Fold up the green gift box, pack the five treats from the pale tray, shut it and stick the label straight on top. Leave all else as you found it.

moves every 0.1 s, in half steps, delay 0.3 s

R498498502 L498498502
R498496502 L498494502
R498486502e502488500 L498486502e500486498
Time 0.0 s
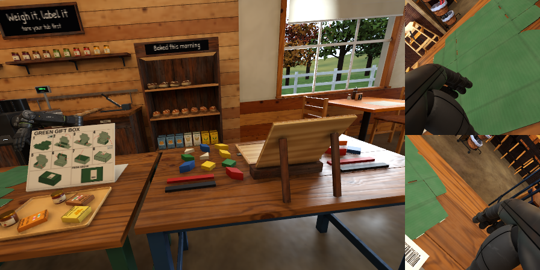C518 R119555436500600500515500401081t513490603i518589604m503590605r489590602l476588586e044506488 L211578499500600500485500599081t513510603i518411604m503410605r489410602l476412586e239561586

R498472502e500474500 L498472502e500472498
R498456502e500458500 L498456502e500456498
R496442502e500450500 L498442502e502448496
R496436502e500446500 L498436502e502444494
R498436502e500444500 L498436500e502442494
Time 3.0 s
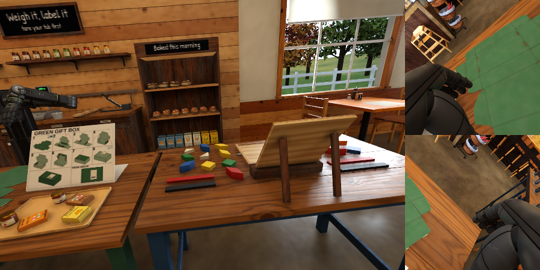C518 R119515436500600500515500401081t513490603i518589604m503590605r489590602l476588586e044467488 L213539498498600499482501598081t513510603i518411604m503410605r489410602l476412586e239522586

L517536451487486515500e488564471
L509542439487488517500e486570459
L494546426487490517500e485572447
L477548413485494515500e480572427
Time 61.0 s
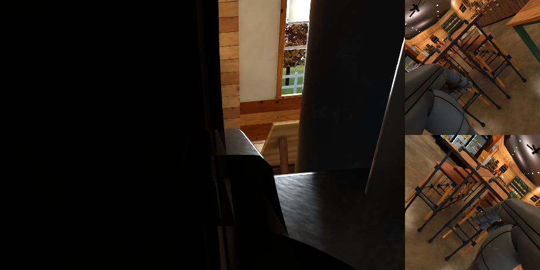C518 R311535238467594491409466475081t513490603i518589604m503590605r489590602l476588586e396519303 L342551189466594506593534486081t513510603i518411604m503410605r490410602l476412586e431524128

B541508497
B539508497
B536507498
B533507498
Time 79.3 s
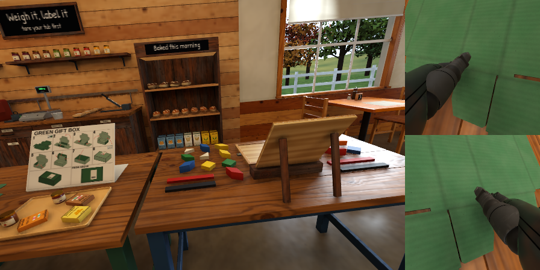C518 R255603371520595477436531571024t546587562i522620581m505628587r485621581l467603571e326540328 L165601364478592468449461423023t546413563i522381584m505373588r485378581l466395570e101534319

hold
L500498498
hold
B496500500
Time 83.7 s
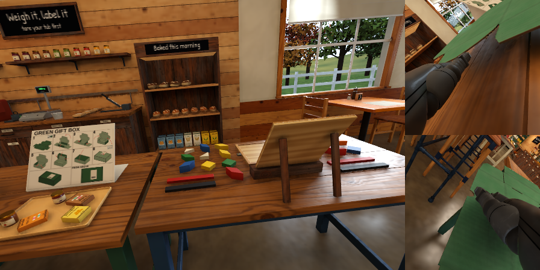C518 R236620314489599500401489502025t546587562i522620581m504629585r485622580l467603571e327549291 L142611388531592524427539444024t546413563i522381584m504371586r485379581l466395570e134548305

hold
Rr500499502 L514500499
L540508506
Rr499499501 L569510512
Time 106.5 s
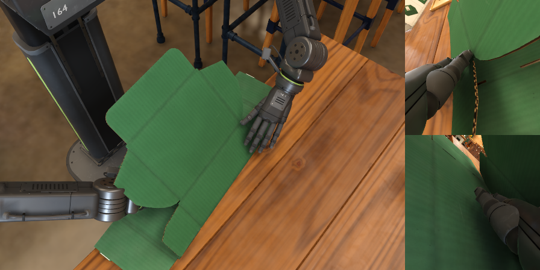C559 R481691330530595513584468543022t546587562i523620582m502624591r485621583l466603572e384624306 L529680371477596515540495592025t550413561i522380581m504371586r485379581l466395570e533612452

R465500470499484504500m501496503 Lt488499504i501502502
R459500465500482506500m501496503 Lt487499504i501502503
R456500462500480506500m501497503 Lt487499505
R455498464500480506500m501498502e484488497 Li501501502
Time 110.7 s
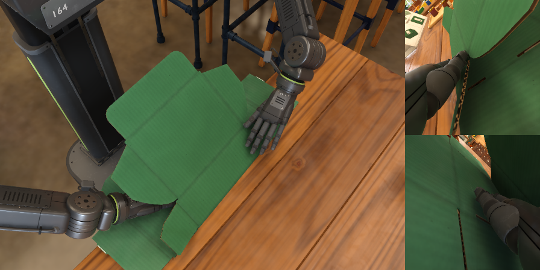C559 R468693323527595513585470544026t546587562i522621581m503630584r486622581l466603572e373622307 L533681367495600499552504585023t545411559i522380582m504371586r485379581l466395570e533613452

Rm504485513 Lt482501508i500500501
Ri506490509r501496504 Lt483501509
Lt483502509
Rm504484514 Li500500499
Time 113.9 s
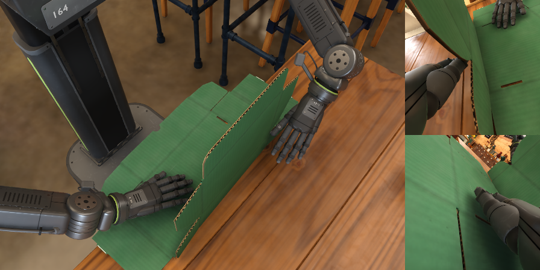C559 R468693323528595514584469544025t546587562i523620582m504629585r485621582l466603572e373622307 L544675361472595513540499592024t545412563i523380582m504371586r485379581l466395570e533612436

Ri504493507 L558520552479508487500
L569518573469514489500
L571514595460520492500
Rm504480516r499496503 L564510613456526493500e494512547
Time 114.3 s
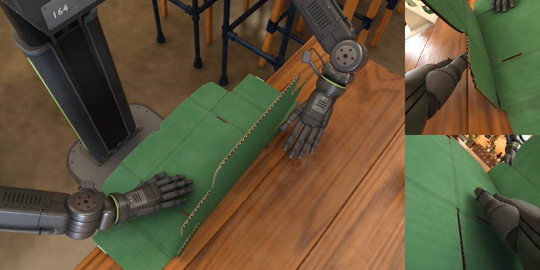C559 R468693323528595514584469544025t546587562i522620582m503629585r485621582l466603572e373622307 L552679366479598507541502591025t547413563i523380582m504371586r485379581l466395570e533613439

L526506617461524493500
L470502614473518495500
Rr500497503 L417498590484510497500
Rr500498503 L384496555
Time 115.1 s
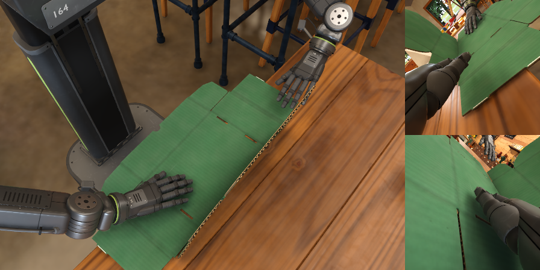C559 R468693323527595514584469544025t546587562i522620582m503629585r485621582l466603572e373622307 L551681394486597479557525578025t547413563i523380582m504371586r485379581l466395570e529615468

L378510369
Rr500496505 L384512368e501536413
Rm504479517r500495505 L404522391
Rr500496505 L435542428
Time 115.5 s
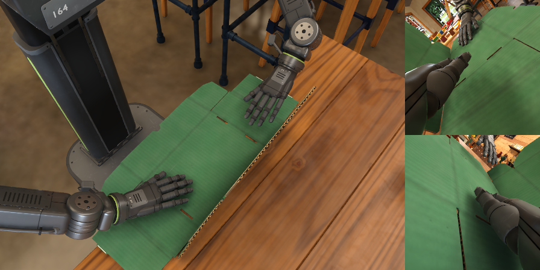C559 R468693323527595514584469544025t546587562i523620582m504629585r485621582l466603572e373622307 L531683380485597480557525578025t547413563i523380582m504371586r485379581l466395570e528616469

Ri504493507r500496504 L465550464
L485548487
R493512505 L496536499
R495498506m504479517 L499530502
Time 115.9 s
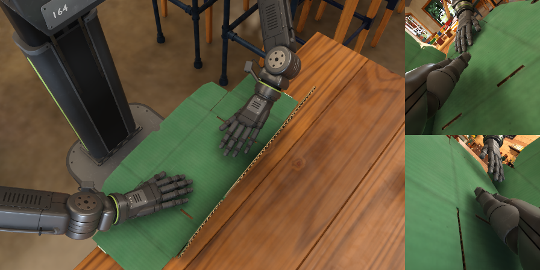C559 R468693323528595514584469544025t546587562i523620582m504629585r485622582l466603572e373622307 L517688363485597480557526578025t547413563i523380582m504371586r485379581l466395570e528622457

R495480506i503494506 L500524503
R496462505r500497504 L500520503r500500501
R484456515498494506500i501496503m504482513r500502499 Lm499504504r500503504
R466460537502490501500i498503496m503489508r500503497 Lm499504505
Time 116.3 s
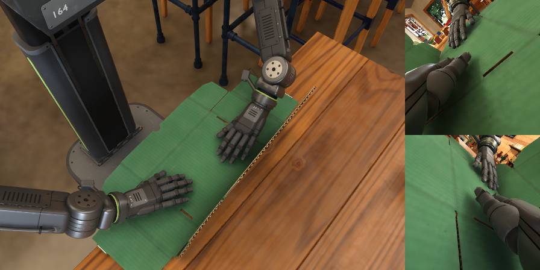C559 R468692324527595513585470544022t546587562i524618584m503627588r485619584l466603572e373622307 L516693362484596478557527578028t547413563i523378579m504368582r485377579l466395570e526626454

R439476561505484494500i497506494m501497502r500503496 Lm499507509r500505506
R420492584509478489500m498513491r500500499e439488519 Lm499507509
R406504596512474486500m497517486r500499500e434496528 Li499505506m499508510
R400510604513472485500i500501499m497514488r500503497e434500533 Li499505506m499507508r500505506
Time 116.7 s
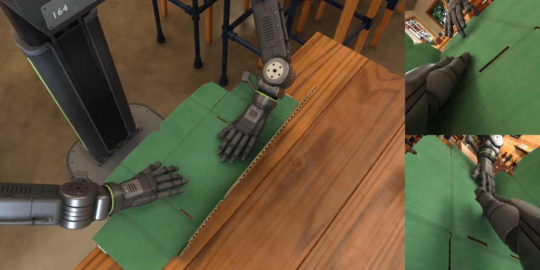C559 R464685327525596514583472547013t546587562i524616586m507610601r485620585l466603572e371616304 L517694362483596476557529577029t547413563i523376577m504367580r485375577l466395570e525627454

R399512605513472485500i500501499m498507493 Li500506507m499507509r500505507
R399512605512472484500m499503497 Lm499508509r501506507
R416510588510478488500r500500499 Li500506507m499509510
R447506555508486491500m500501499r500500499 Lm499509510
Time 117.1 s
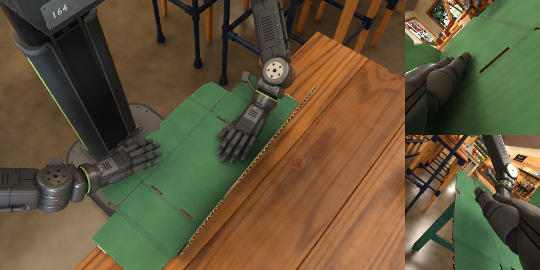C559 R449686343529593523573463557024t547587562i523620582m504627588r485619585l466603572e360615308 L516694362483596476557529577028t547413563i522377578m504368581r485376578l466395570e525628454

R478504526r500500499 Li499507508m499510511r501507507
Rr500502497 Lr501507508
Rr500503496 Li499507508m499511511r501507508
Li499508508m499511512r501507508
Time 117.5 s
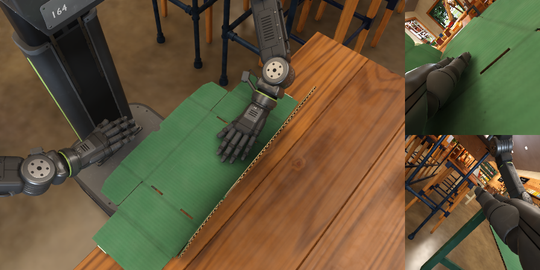C559 R437687356533589531564455563025t546587562i523620581m504629586r485619585l466603572e352615313 L516693362483596476557530577027t547413563i523378579m504368582r485377580l466395570e525628454

Li499508508m499511512
Li499508508m499512512
Lm499511511
Li499508508m499511511
Rr500499500 Lm499512512
Rr500502497 Lm499513512r500507507
Li499508509
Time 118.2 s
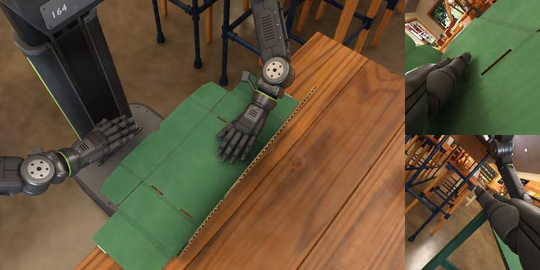C559 R436687357533589532563454563025t546587562i523620581m504629586r486619585l466603572e351615314 L516693362483595475557530577026t547413563i522379581m504370584r485378582l466395570e525628454

Lm499513512
Lm499513512
R500506503 Li500507507m499513512
R489534509
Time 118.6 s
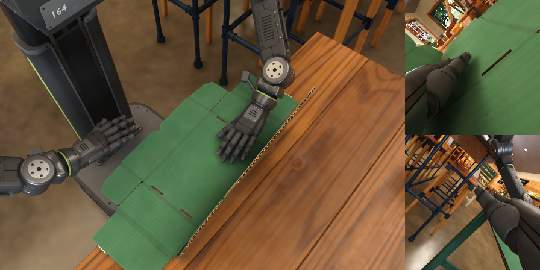C559 R436687357533589532563454563025t546587562i523620581m504629586r486619586l466603572e351616314 L516693362483595475557530577026t547413563i522379581m504370584r485378582l466395570e524628454

R480566517 Lm499513513r501506506
R487588512
R503592500e525560527
R534572479
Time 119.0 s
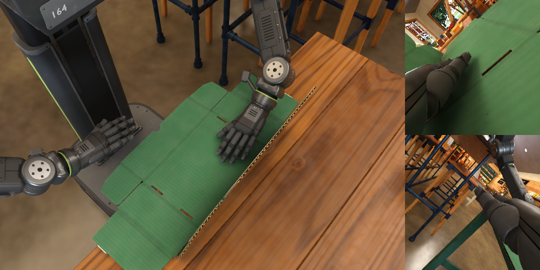C559 R435690357533589532563454563025t546587562i523620581m504629586r486619585l466603572e351616314 L516693362483595475557530577025t547413563i523379581m504371585r485379582l466395570e524628454

R558548460 Lm500513513
R567522452
R561500457497502503500 Lm500514513r501506506
R539472473497504503500 Li499507507m499515513
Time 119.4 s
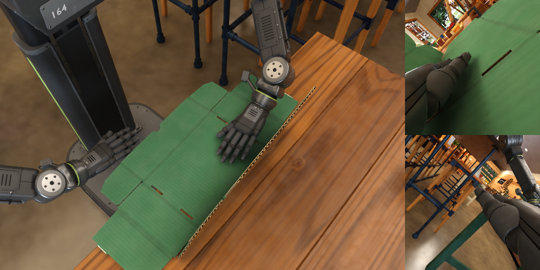C559 R437704357533589533563454562025t546587562i523620581m504629586r486619585l466603572e354626319 L516693362483595475557530577026t547413563i523379581m503370585r485379582l466395570e525628454

R518448489495506503500
R504432498495506503500 Lm500514512
R503424500492506506500
R502422494483506504500e490428457 Lr502505505
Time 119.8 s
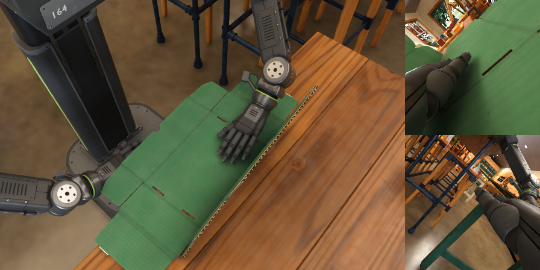C559 R446703350533589531564455562025t546587562i523620581m504629586r486619585l466603572e361630318 L516693362483595475556531577025t547413563i522380582m503371585r485379582l466395570e525628454

R506422490473504503500 Li500508508
R513426479465504501500 Li500509509
R522430471463504500500 Li500510510m501515514
R532436466463502500500r500499500 Li501510510m501515514
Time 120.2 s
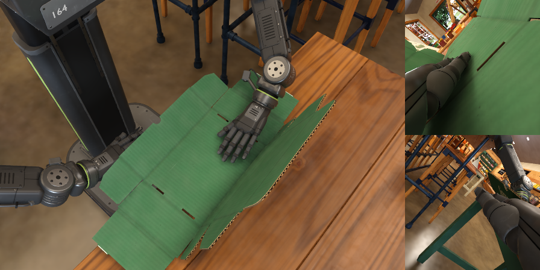C559 R446692349531592525568460562025t546587562i523621581m504629586r486619585l466603572e359621313 L517692362482595474556532577026t547412562i522378579m503370584r485379582l466395570e524628455

R540442463464500498500r499502497 Lm501515514
R548454457467502501500l498501499 Lm501516515
R552464452469502502500 Lr503505506
R554474449469502505500l496501498 Lm502516514
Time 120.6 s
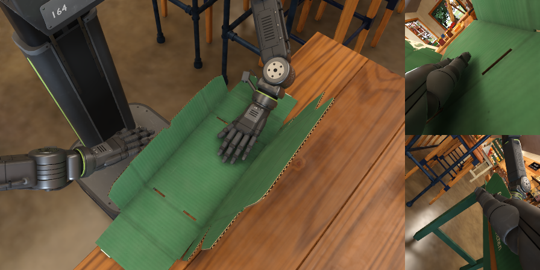C559 R449681344531595505569474568025t546587562i523621581m504629586r486618587l469601574e361609305 L517693362483595475556531577025t547413563i522380581m503371585r485379582l466395570e524628454

R556482448468500507500r500503496l496502497 Lr503505505
R553490451469500508500l495502497 Li501508508r503504505
R548500457471500509500l497501498
R534508466478502507500r497503496l499500500 Lm502515514r502504504
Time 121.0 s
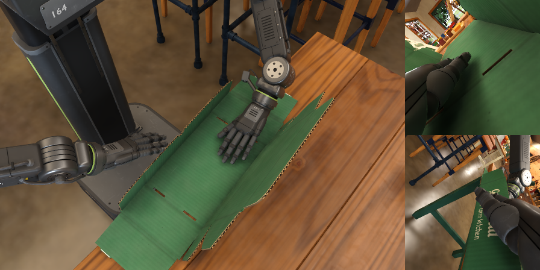C559 R458675336530595488569488572025t546587562i523621581m504629586r485619585l470602573e364608303 L517693362483595475556531577025t547413563i522380582m503371585r485379583l466395570e524628454

R520514477486502507500l501500500 Lr503508508
R505520485r495503496 Lr502504504
R498522490r494502496 Li501507507r502504503
R494524492499502502500r494498501 Lr502503502
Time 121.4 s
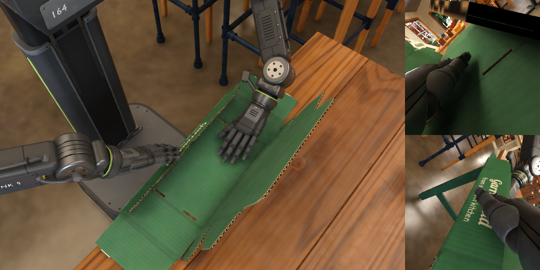C559 R464675330526593474568501573025t546587562i523621581m504629586r491620584l465604571e371611302 L517693362483595475556531577025t547413563i522380582m504371585r485379583l466395570e524628454

R494524492r493500498 Lr502503502
R491526492r494497501 Lr502503502
R491526492m500501499r495499499 Li501506506r502503502
Rr497497501 Lr502503501
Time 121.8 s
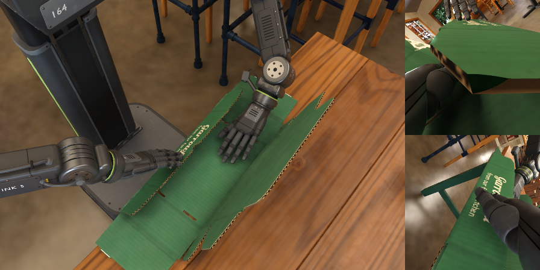C559 R464678328526593472568503573025t546587562i523621581m504629586r486623581l466604571e372612302 L517693362483595474556531577025t547413563i523380582m504371586r486379583l466395570e524628454

Rr499495504l500499501 Lr502503500
Rr500492508 Lr501503500
Rm501497503r500494507 L498518506m502515513r501503501
Rm501497504r500495507 Lr500502501
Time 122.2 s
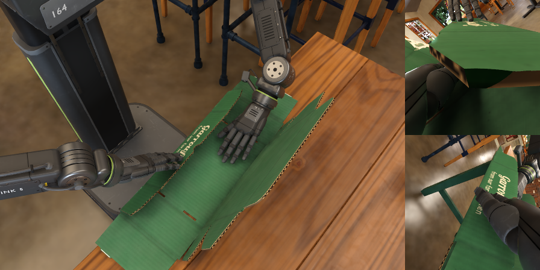C559 R463680327527592473568502573027t546587562i523621581m503632581r482626574l466604570e371613302 L517693362483595475556531577025t547413563i523380582m504371585r486379582l466395570e524628454

Rm501496504r501494508l500499502 Lm502516514r500502502
Rm501494506r502494509 Lr500502503
Rm501494506r502493509 Li501507507
Rm501496504r503493509 Lm502517515
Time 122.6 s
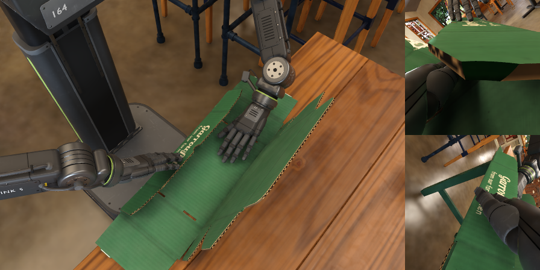C559 R463680327527592473568502573027t546587562i523621581m503632582r482625575l466604571e371613303 L517693362483595475556530577026t547413563i522379581m503370584r486380580l466395570e524628454

Rm500495506r503491510 Lr500502503
Rr503491511 Lr500502504
Rm499495506r503490511l501499501
R497510495r503491511 Lm502518516r500503504
Rm499495506r504491510l500500499
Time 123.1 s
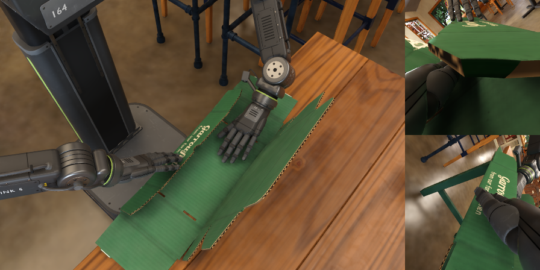C559 R463680328527592473568501573025t546587562i523621581m505630584r483625577l466603572e371613302 L517693362483595475556530577025t547413563i522379581m503370584r486379581l466395570e524628454

Rr504491510l500500499 Lm503518516
Rr503492509 Lr499503504
Rm499494506r503492509
Rr503492510
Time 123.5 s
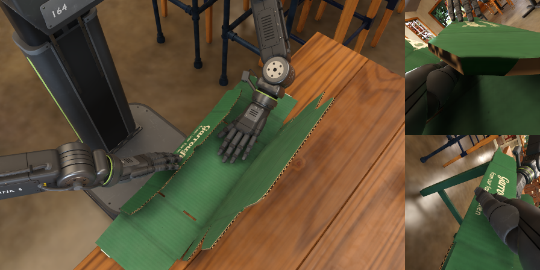C559 R463680328527592473568501573025t546587562i523621581m504630585r484624579l467603572e371613302 L517693362483595475556530577025t547413563i522379581m503371585r486379582l466395570e524628454

Rr503491510
Rm498494506r502489511 Lm503519516r499502503
hold
Li502507507r499502502
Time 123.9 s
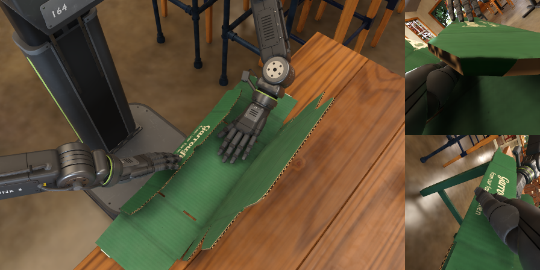C559 R463680328527592473568501573025t546587562i523621581m504629585r485624579l467603572e371613302 L517693362483595475556530577025t547413563i522380581m503371585r485378582l466395570e524628454

Rm498494506
Rr502490511
Rr502489511
Lr500503503
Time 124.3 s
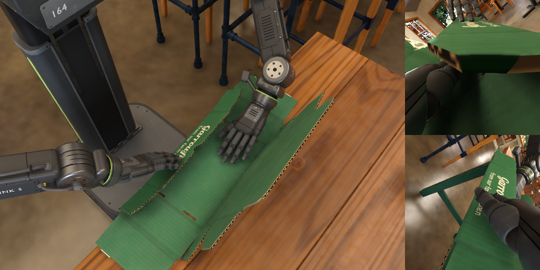C559 R463680328528592473568501573025t546587562i523621581m504628586r485623580l467603572e371613302 L517693362483595475556530577025t547413563i522380581m503371585r485378582l466395570e524628454

Rr502491510
Rr502490510
Rm498494506r502489511 Lm504520516
Rr502487512
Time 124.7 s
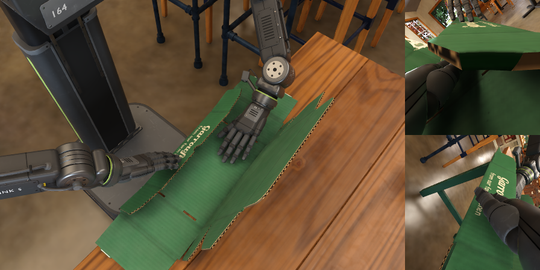C559 R463680328528592473568501573024t546587562i523621581m504628586r486623581l467603572e371613302 L517693362483595475556530577025t547413563i522380581m503371585r485378582l466395570e524628454

Rr501488510
Rr501489510
Li502506507m504520517
Rm499495506r501489510
Li502506506
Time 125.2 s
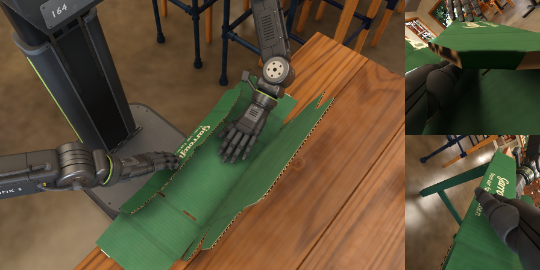C559 R463680328528592473568501573024t546587562i523621581m503628587r486622581l467603572e371613302 L517693362483595475556530577025t547413563i522380582m503371585r485378582l466395570e524628454

Rm499496505 Li502509509
Rr501488511 Li502509508
Rm499494506 Li502507507
Rm499493507 Li502507506
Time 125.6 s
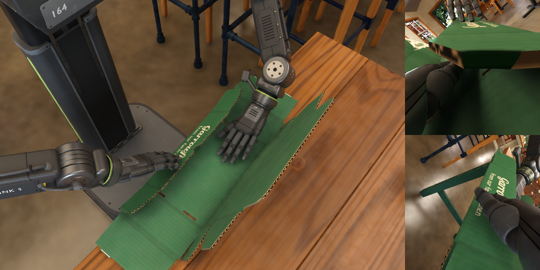C559 R463680328528592473568501573024t546587562i523621581m503628587r486621582l467603572e371613302 L517693362483595475556530577025t547413563i522380582m504371585r485378582l466395570e524628454

Li502506505
Rm499495505 Lr499502502
hold
Rm499495504r500488511 Li502505506
Rm499496504
Rm499497503
Rm499497503r500489511
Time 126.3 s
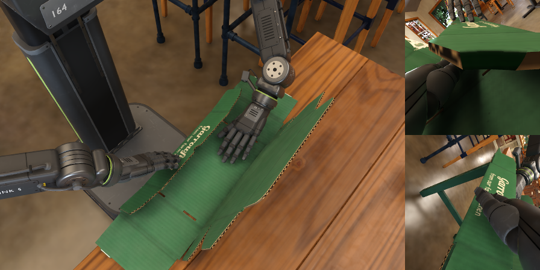C559 R463680328528592473568501573024t546587562i523621581m503628587r486621582l467603572e371613302 L517693362483595475556531577025t547413563i523380582m504371585r485379582l466395570e524628454

R498514493498504509500m499497503 Li502505505
R499516492501504511500r500489511 Li501506505
R501516490504502514500m500497503 Li501505505
R501518490504502517500m500497503r500489511
R502520491504502517500r500489511
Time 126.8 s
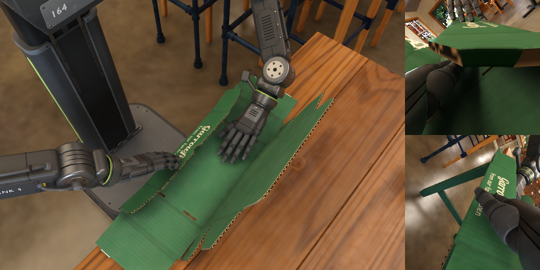C559 R463680328528592473568501573025t546587562i523621581m503628586r486622582l467603572e371613302 L517693362483595475556530577025t547413563i523380582m504371585r485378582l466395570e524628454

R502522491503504518500 Lm504521517
R501522490503504518500 Lr500502503
Rr499488512l500499501
Rl499499501
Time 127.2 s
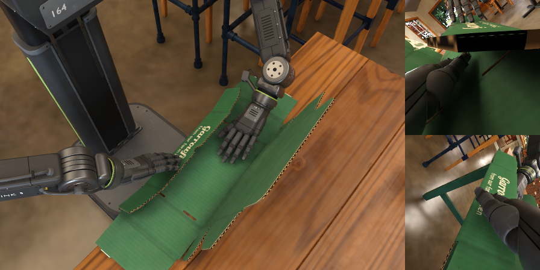C559 R463681327525594477568500574025t546587562i523621581m503629585r486623580l467603572e372612302 L516693362483595475556530577025t547413563i523380582m503371585r485379582l466395570e524628454

R501518493r498486514l499499501
Rr498485515 Lr500503503
Rm500495506
Rr498484515l499500501
